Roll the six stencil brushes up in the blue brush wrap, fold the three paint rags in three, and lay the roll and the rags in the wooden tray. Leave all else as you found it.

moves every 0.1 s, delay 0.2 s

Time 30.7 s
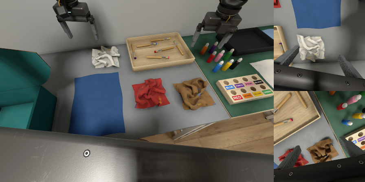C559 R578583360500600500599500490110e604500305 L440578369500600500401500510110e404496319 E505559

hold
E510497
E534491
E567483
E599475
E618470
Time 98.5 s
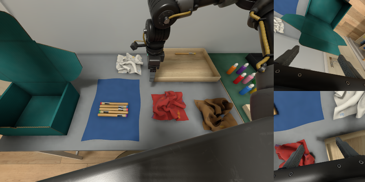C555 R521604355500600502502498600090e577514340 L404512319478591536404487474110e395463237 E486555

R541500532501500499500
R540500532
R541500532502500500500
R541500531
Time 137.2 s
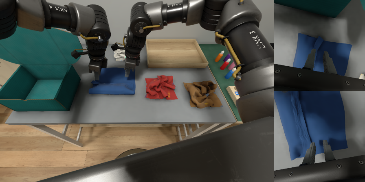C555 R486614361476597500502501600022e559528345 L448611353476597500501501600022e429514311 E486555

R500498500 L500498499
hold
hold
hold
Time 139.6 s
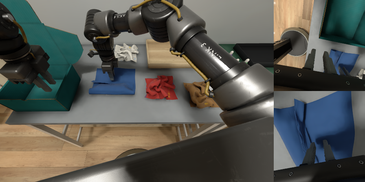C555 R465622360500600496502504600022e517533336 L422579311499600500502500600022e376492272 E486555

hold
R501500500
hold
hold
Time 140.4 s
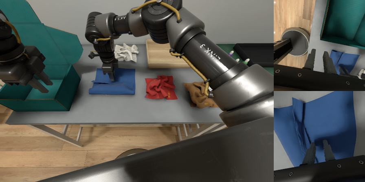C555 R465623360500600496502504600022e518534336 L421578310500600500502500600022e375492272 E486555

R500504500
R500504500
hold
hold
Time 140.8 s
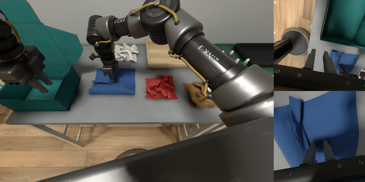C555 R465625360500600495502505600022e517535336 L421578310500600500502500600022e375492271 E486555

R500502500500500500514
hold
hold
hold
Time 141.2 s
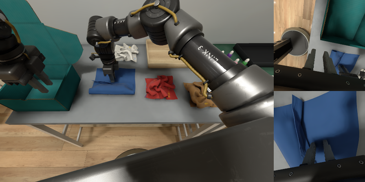C555 R465625360500600495502505600027e517535336 L421578310500600500502500600022e375492272 E486555

hold
hold
hold
hold
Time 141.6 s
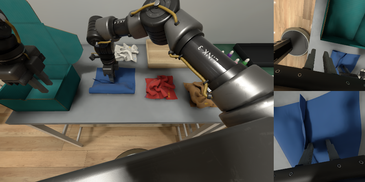C555 R465625360500600496502504600036e517535336 L421578310500600500502500600022e375492272 E486555

R500502500500500500514
hold
hold
R501501501499500500500
hold
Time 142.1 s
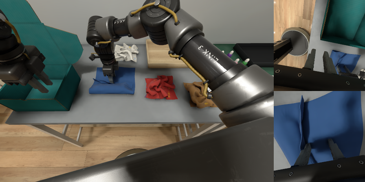C555 R465625360500600496502504600049e517535336 L421578310500600500502500600022e375492272 E486555

hold
hold
hold
R500502500500500500512
hold
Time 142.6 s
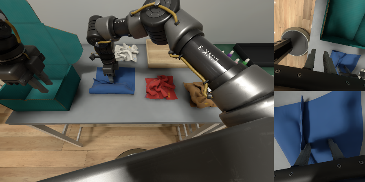C555 R465625360500600495502505600049e517535336 L421578310500600500502500600022e375492272 E486555

hold
hold
hold
hold
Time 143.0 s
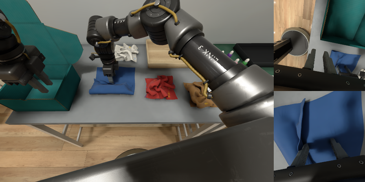C555 R465625360500600496502504600061e517535336 L421578310500600500502500600022e375492272 E486555

R501501500499500500513
hold
hold
hold
hold
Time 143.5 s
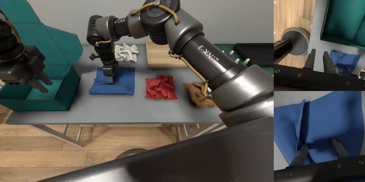C555 R465625360500600495502505600073e517535336 L421578310500600500502500600022e375492272 E486555

hold
hold
hold
R500494502500500500497
R500486504501500501500
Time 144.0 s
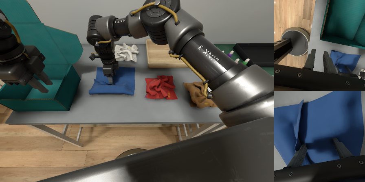C555 R465625360500600495502505600073e517535336 L421578310500600500502500600022e375492272 E486555

R500476502502500503497
R501471496504500505500
R501472487507500507500
R501478479510500508500
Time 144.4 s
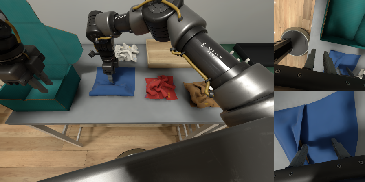C555 R465619360497600497502503600067e522529337 L421578310500600500502500600022e376492271 E486555

R500487474512499508500
R499493472513499508500
R499497471513499507500e510492501
R500498472512499506500e502491498
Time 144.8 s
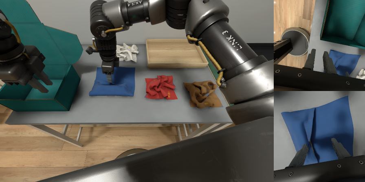C555 R465611352487598512502488599067e533523340 L421578310500600500502500600022e375492271 E486555

R500498475511499506500
R500500478510498505500
R500506486507498504500
R500513494505499502500
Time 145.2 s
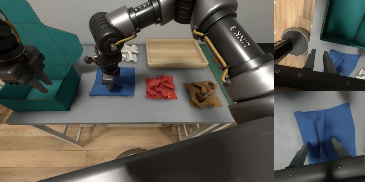C555 R465610342478593528503472596067e532521339 L421578310500600500502500600022e375492272 E486555

R500518501
R500519505
R500517506
R501514505
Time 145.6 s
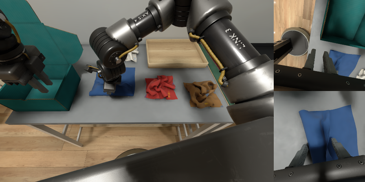C555 R465615340475591534502466594067e531525340 L421578310500600500502500600022e375492271 E486555

R501510504
R501507503500500501497
R500504502500500501508
R500502500500500500500
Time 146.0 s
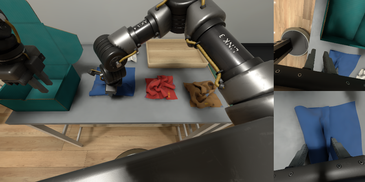C555 R465620341475591534502466594067e531529341 L421578310500600500502500600022e375492271 E486555

hold
hold
hold
hold
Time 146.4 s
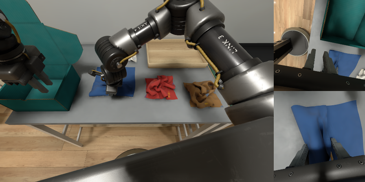C555 R465621342475591533502466594065e531530341 L421578310500600500502500600022e375492271 E486555

hold
R500500501500500500497
R500501501500500500509
hold
R500501500500500500497
hold
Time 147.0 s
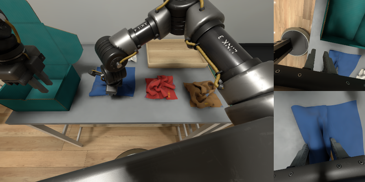C555 R465621342475591533502466594064e531530341 L421578310500600500502500600022e375492271 E486555

hold
hold
R500500500500500500497
hold
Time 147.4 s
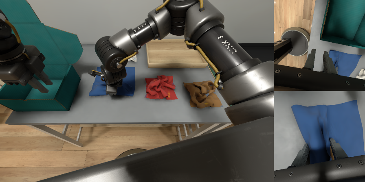C555 R465622342475591533502466594059e531530341 L421578310500600500502500600022e375492271 E486555

R500500500500500500497
hold
R500499500500500500497
hold
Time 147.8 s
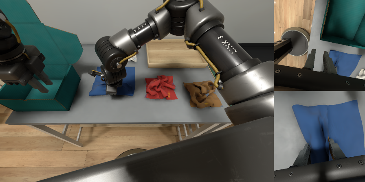C555 R465622342475591533502466594053e531530341 L421578310500600500502500600022e375492271 E486555

R501500500500500500497
R501500500
R500500500500500500497
hold
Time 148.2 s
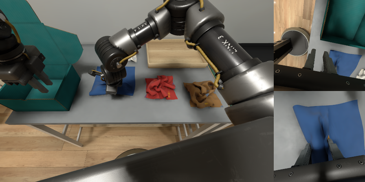C555 R465622342475591533502466594048e531530341 L421578310500600500502500600022e375492271 E486555

R500500500500500500497
hold
R500500500500500500497
hold
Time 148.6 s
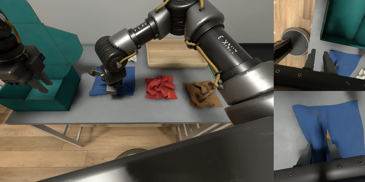C555 R465621342475591533502466594042e531530341 L421578310500600500502500600022e375492271 E486555

R500500500500500500497
hold
R500499501498500500497
R500498502494500500500
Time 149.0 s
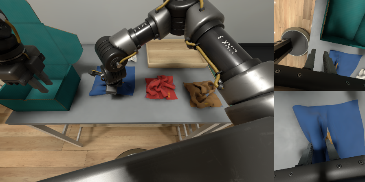C555 R465621342475591533502466594036e531530341 L421578310500600500502500600022e375492271 E486555

R500498503490500500497e513499504
R500498504488500501500
R501497505488500501497
R500498505487500500500
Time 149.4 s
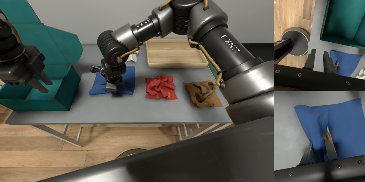C555 R465621343475594523502477597031e536530342 L421578310500600500502500600022e375492271 E486555

R500498506488500500497
R500498506488500500500
R500499506488500501497
R500499506487500501500
